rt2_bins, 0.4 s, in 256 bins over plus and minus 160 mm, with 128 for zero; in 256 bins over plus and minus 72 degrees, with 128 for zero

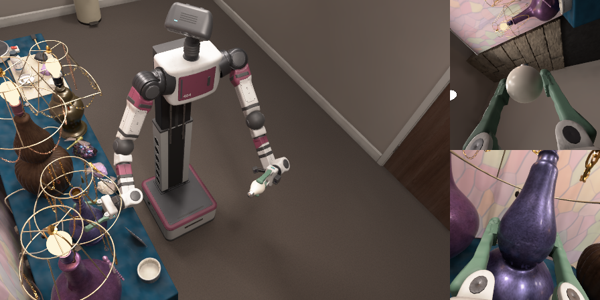R 372 -627 183, 7 -98 21, -100 -6 7, 87. L 585 40 196, 33 -91 25, 19 -19 -96, 56. Camera 1119 -652 1460, -47 41 -78, 53 84 12

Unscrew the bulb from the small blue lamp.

0 114 110 114 129 122 117 57 128 128 128 128 128 128 128
